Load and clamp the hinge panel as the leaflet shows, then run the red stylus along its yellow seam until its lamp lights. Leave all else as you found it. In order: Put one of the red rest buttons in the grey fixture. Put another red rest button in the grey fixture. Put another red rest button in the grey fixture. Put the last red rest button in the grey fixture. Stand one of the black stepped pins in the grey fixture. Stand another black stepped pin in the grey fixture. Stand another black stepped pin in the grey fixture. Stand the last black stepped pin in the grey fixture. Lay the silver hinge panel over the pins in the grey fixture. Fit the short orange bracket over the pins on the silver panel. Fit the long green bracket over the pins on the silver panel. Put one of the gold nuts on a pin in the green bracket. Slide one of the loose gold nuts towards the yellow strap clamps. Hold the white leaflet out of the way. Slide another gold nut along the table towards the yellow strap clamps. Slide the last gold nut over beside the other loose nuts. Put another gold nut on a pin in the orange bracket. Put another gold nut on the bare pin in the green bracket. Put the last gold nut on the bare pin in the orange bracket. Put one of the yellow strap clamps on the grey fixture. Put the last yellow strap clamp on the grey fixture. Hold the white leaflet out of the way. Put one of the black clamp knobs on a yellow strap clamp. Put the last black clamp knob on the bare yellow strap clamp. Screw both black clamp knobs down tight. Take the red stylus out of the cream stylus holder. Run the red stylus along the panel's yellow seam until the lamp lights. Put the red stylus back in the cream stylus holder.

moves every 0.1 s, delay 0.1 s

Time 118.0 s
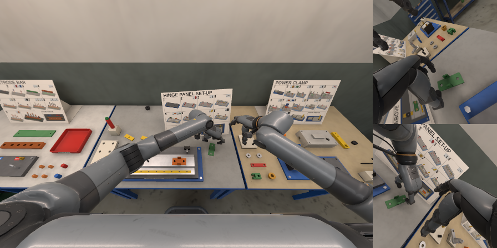C552 R565632339500600500475500597096t517487622i529606623m506607625r482607621e619586239 L539667344500600499400500508033t517487611i527420612m506456575r487460567e449602292 E500552

hold
hold
L500506494
L501513489
L501517488
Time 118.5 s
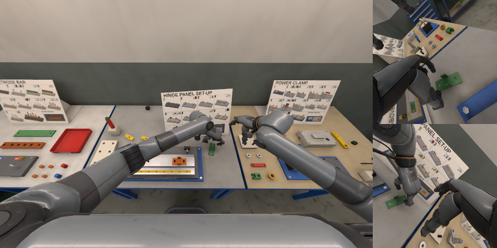C552 R565632339500600500475500597096t517487622i529606623m506607625r482607621e619586239 L539669343500600499400500509033t517487611i527420612m506456575r487460567e450603292 E500552

L501519491501500499500
L500518496
L500515499t501498497i500503497
L500509500t501495497i500505497
hold
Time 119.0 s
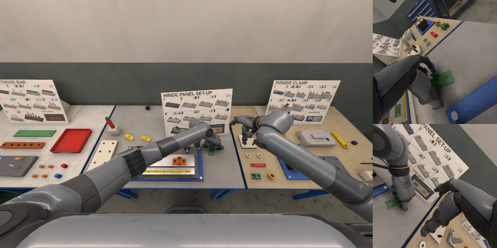C552 R565632339500600500475500597096t517487622i529606623m506607625r482607621e619586239 L539678340501600499400501509031t517486609i527422610m506456575r487460567e451605289 E500552

Lt500496499i500505500
Lt500495500i500505500
Li500505500
Li500505500
Lt500498500i500499500
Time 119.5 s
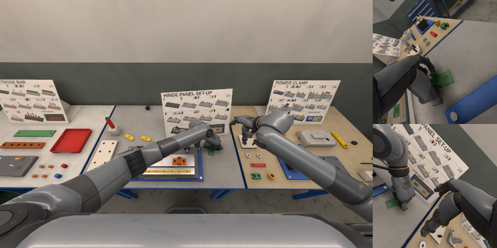C552 R565632339500600500475500597096t517487622i529606623m506607625r482607621e619586239 L539678340501600500400501509020t518479608i526429609m506456575r487460567e452605289 E500552

Lt500502500i500501500
Lt500498499i500503499m500500499r500500499
Lt500496498i499507497m500500497r500500497
Lt500494498i499507497
L500500500t500493498i499508497m500500497r500500497
L499498500500499500500t501493499m500500497r500500497
L496490499500498500500m500500497r500500497
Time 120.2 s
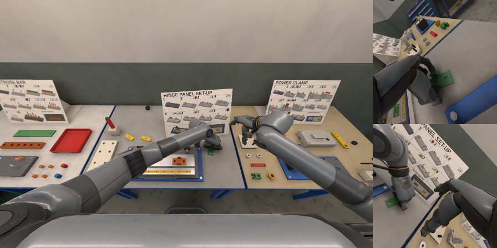C552 R565632339500600500475500597096t517487622i529606623m506607625r482607621e619586239 L539679340501600499400501509018t517478607i526431608m506456572r487460564e452605288 E500552

L491482497500495500500m500500497r500500497
L480476495500489500500m500500497r500500497
L469472492500484500500
L463470491499481500500m500500497r500499497
L462470491499480500500
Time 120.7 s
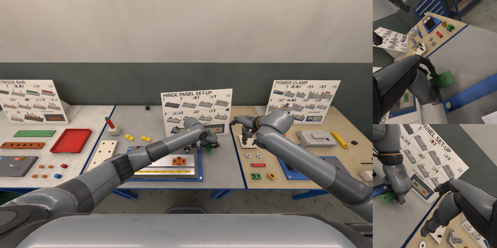C552 R565632339500600500475500597096t517487622i529606623m506607625r482607621e619586239 L531669338500600500400500493018t517478608i526431609m506456567r487460559e438609284 E500552

L462470491500480500500
L464471491500480501500m500499498r500499499
L465474492499480501500
L465478492499480500500
L462482492500480500500
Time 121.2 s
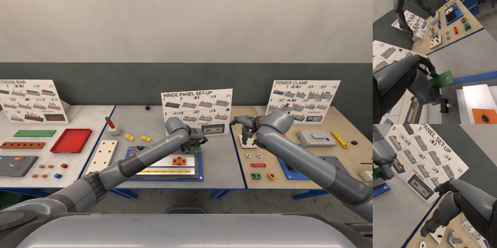C552 R565632339500600500475500597096t517487622i529606623m506607625r482607621e619586239 L511653334500600500410500457018t517478608i526431609m506455564r487458557e419614270 E500552

L458487491500480501500
L453493490499481501500
L452498489499482500500
L458500491500482500500
L465501493500481501500
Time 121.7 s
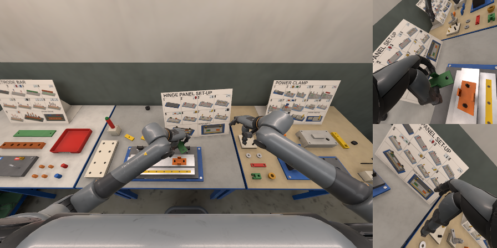C552 R565632339500600500475500597096t517487622i529606623m506607625r482607621e619586239 L488647329501600499430500428018t517478608i526431609m506455563r487458557e407615251 E500552

L470501494500481501500
L471501493499480501500
L469500493499480501500
L466500493500480501500
L464500492500480501500
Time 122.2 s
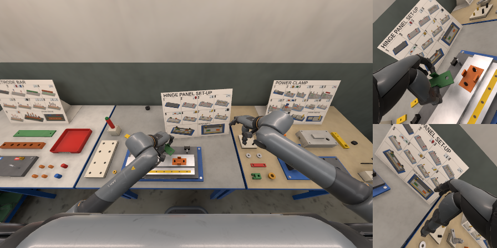C552 R565632339500600500475500597096t517487622i529606623m506607625r482607621e619586239 L470647325500600499460499408018t517478608i526431609m506455563r487458557e405615235 E500552

L464501492500480500500
L466501493500480500500
L468501493500480501500
L468503493500481501500
L467505493500484501500
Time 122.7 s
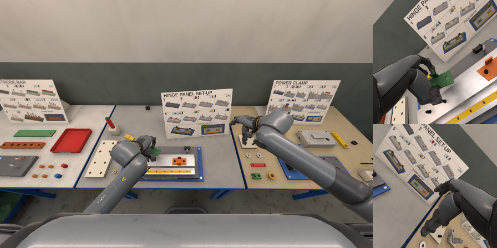C552 R565632339500600500475500597096t517487622i529606623m506607625r482607621e619586239 L452648321500600499497499400018t517478608i526431609m506455563r487458557e407613220 E500552

L472507493500487501500
L479506495500491500500
L489504498500495500500
hold
L500500500
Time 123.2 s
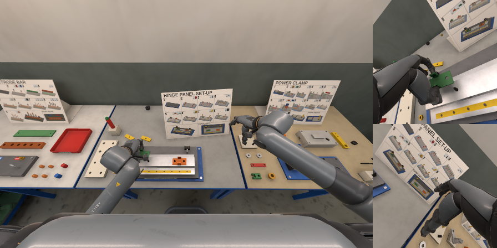C552 R565632339500600500475500597096t517487622i529606623m506607625r482607621e619586239 L439650318500600500518500402018t517478608i526431609m506455563r487458557e409612212 E500552

hold
L500500498
L501503492
L502506486500499500500
L502509485501499500500
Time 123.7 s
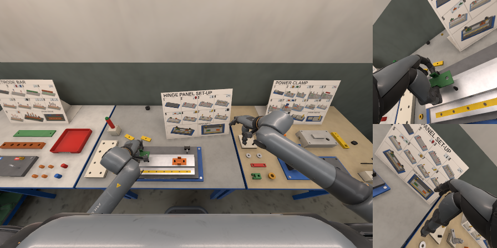C552 R565632339500600500475500597096t517487622i529606623m506607625r482607621e619586239 L439651317500600500518500402018t517478608i526431609m506455563r487458557e409612210 E500552

L502510489
L501512494
L500514499
L500514501
L500513500
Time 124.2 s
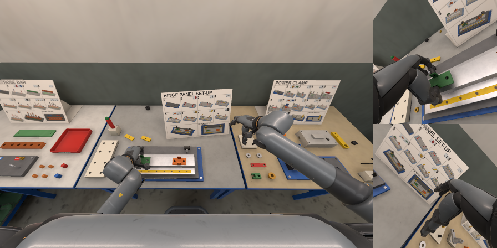C552 R565632339500600500475500597096t517487622i529606623m506607625r482607621e619586239 L440657312500600501519501402018t517478608i526431609m506455563r487458557e411610205 E500552

L500507499
L500502499
hold
hold
Lt502495498i500506498
Lt501498500i500502500
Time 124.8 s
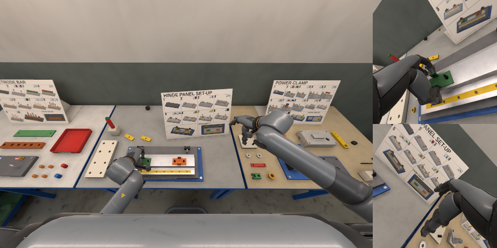C552 R565632339500600500475500597096t517487622i529606623m506607625r482607621e619586239 L440660312500600500519500402018t517478608i526431609m506455563r487458557e412610205 E500552

Lt500501500i500499500
Lt500502500i500499500
Lt500502500i500498500
L499498500t500503500i500498500
L498489500t500506501i501494500m500500502r500501502
L495480499t500503500i500497500m500501505r500501504
L482477496t500502500i500497500m500500506r500502506
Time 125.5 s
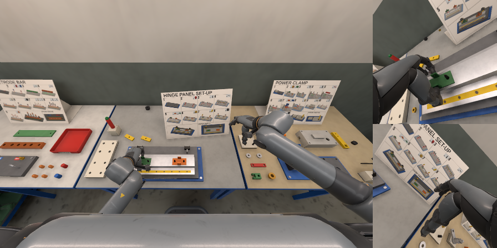C552 R565632339500600500475500597096t517487622i529606623m506607625r482607621e619586239 L439659312500600501519501402024t517482608i526427609m506455564r487458557e411610204 E500552

L467478492499502500500t500496499i499503500m500501510r500501508
L455485490499503500500t500494500i499505500
L449493489500503500500t500495500r500500504
L446498488500502500500t500497500i499505500
L447502488499502501500t500498500
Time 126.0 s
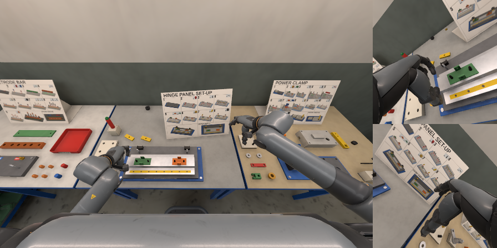C552 R565632339500600500475500597096t517487622i529606623m506607625r482607621e619586239 L421650308500600500516500401020t517479608i526429609m506456575r487460566e402599198 E500552

L452514489499503501500i500503500
L459528491t500498500
L468539493500501500500t500501500
L477542495t501498499i500504499m500500498r500500499
L486535497500501501500t500500499i500501500m500500499r500499500
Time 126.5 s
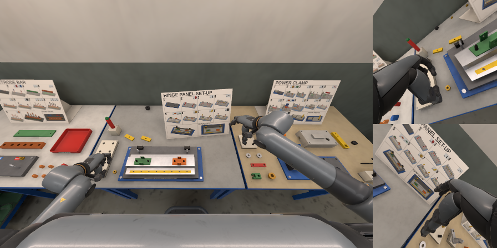C552 R565632339500600500475500597096t517487622i529606623m506607625r482607621e619586239 L398660303500600499512499401015t517476608i526433609m506456575r487460567e396589193 E500552

L493524498t500497499i500503499m500500499r500500499
L497512499t499499500i500498500m500500501r500500501
L499504499t500499501
hold
hold
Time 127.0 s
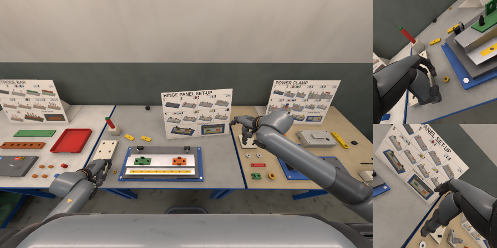C552 R565632339500600500475500597096t517487622i529606623m506607625r482607621e619586239 L393671302499600499511499401013t517475607i526434608m506456575r487460567e397592195 E500552

L506506503501499499500
L511513505501497499500
L511516505
L508515503500499500500
L504514501
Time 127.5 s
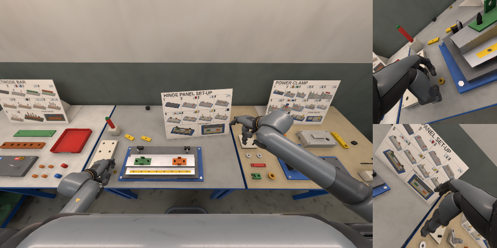C552 R565632339500600500475500597096t517487622i529606623m506607625r482607621e619586239 L397676304500600499514499401013t517474608i526433609m506456575r487460567e401597196 E500552

L501513500
L500508500
hold
hold
Lt500497500i500502500
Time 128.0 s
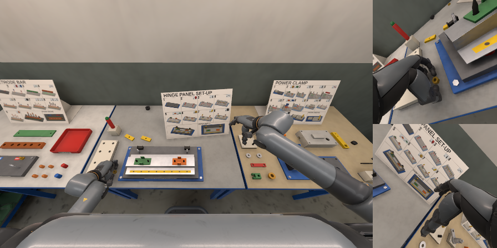C552 R565632339500600500475500597096t517487622i529606623m506607625r482607621e619586239 L397680304500600500514500401013t517474608i526433609m506456575r487460567e404600197 E500552

Lt500495500i500504500
Li500504500
Li500504500
Li500505500
Lt500499500
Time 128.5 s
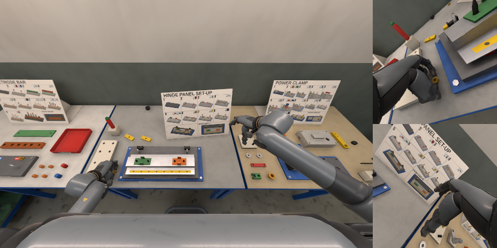C552 R565632339500600500475500597096t517487622i529606623m506607625r482607621e619586239 L397680304500600500514500401006t518470608i525438609m506456575r487460567e404600197 E500552

Lt500502500i500500501
Lt500500499i500501499m500500499r500500499
Lt500498498i500502498m500500497r500500497
Lt500498499
Lt501497499i500504499m500500497r500500497
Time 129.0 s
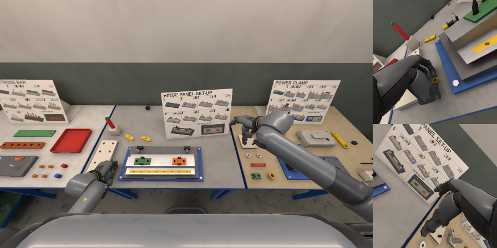C552 R565632339500600500475500597096t517487622i529606623m506607625r482607621e619586239 L398680304500600500514500401005t517470607i525440608m506456573r487460565e404600197 E500552

Lm500500497r500500497
Lm500500497r500500497
Lt500496500m500500497r500500497
L500498500m500500497r500500497
L500494500t500496499m500500497
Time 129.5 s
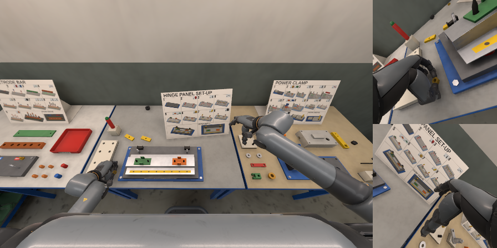C552 R565632339500600500475500597096t517487622i529606623m506607625r482607621e619586239 L398681304500600499514499401004t517469607i525441609m506456569r487459561e404600197 E500552

L503486501500499500500m500500497r500499498e496494497
L506479501
L512469503
L516462505
L520457506
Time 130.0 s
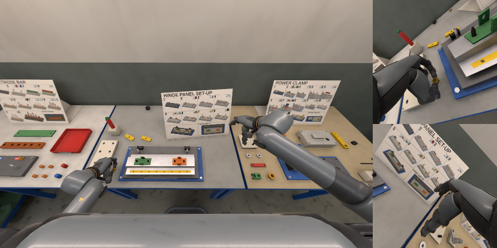C552 R565632339500600500475500597096t517487622i529606623m506607625r482607621e619586239 L401669305500600500515500401004t517469607i525441609m506456565r487459559e402598195 E500552

L522458506500499500500
L529468509
L536480511
L540490512
L539497512500499500500
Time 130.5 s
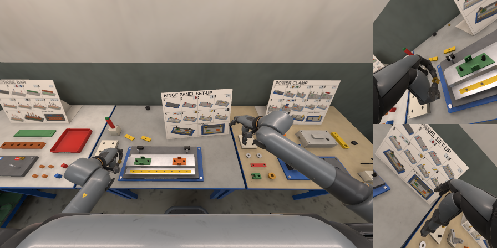C552 R565632339500600500475500597096t517487622i529606623m506607625r482607621e619586239 L417653309500600500516500401004t517469607i525441609m506456565r487459559e403599197 E500552

L532500509
L521500506
L511500503500500499500
hold
hold
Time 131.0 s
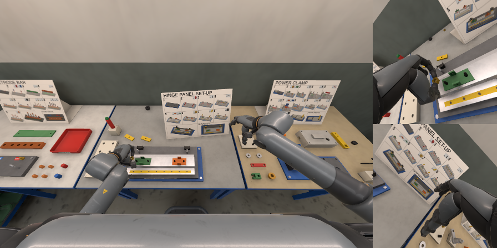C552 R565632339500600500475500597096t517487622i529606623m506607625r482607621e619586239 L429653313500600500517500401004t517469607i525441609m506456565r487459559e408607203 E500552

hold
L505505500
L510511499501500501500
L508514499
L504515499
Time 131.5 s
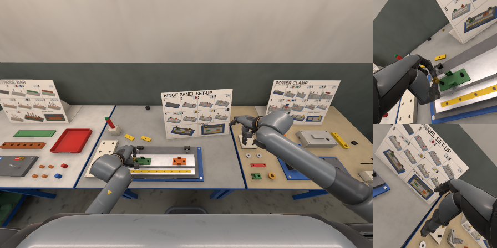C552 R565632339500600500475500597096t517487622i529606623m506607625r482607621e619586239 L431656312499600500517500401004t517469607i525441609m506456565r487459559e410608202 E500552

L501515500e500501501
L500514500
L499509500i500504498m500499500r500499499
hold
hold
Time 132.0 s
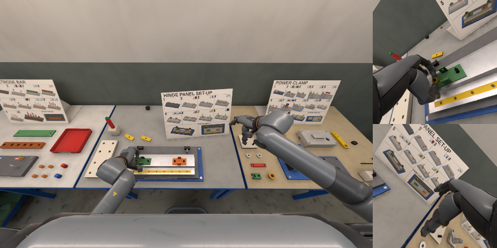C552 R565632339500600500475500597096t517487622i529606623m506607625r482607621e619586239 L432662313499600501517501401004t517469607i525441609m506456565r487458558e411609202 E500552

L500500500t501498500i500503499
Lt500499500i500501500
L500499500t500501500i500499500
Lt500501500
Lt500502500i500498500
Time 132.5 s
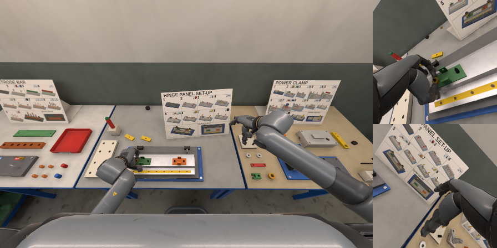C552 R565632339500600500475500597096t517487622i529606623m506607625r482607621e619586239 L432661313499600500517501401006t517470607i525440609m506455565r487458558e411609202 E500552

L500499500t500503500i500497500
L500490501t500505500i500494500m500501501r500501502
L500481503500501500500t500503500m500501505r500501505
L501473513500503500500m500501507r500502506
L501471524500506500500m500500506r500501505
